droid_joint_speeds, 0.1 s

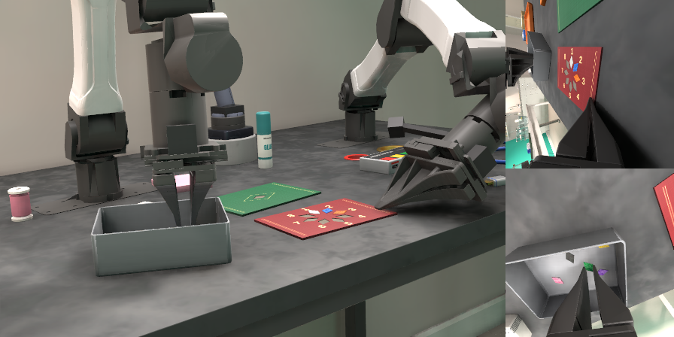R joints -11 14 109 52 92 21, 361 -348 30, 8 -6 -100, 53 85 -1, 11. L joints 31 63 52 45 37 24, 431 -91 11, -23 -79 -57, 17 55 -82, 0. Camera 947 -734 236, -75 62 -21, 65 76 -5

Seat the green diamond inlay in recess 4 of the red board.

[0.19, -0.32, -0.38, 0.39, 0.01, -0.28, 0.99, 0.00, 0.00, 0.00, 0.00, 0.00, 0.00, 1.00]
